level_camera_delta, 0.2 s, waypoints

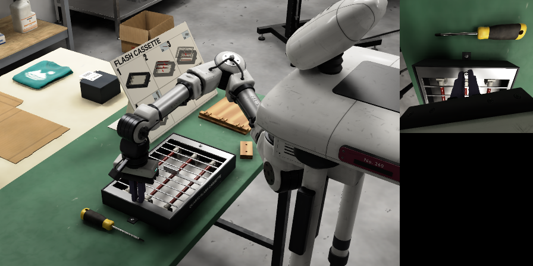R -166 957 1155, -1 100 0, -95 -1 30, 9. Base. Camera 1020, 0 54 84, 100 0 0

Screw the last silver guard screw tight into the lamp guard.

R500500500500504500509 B500500500
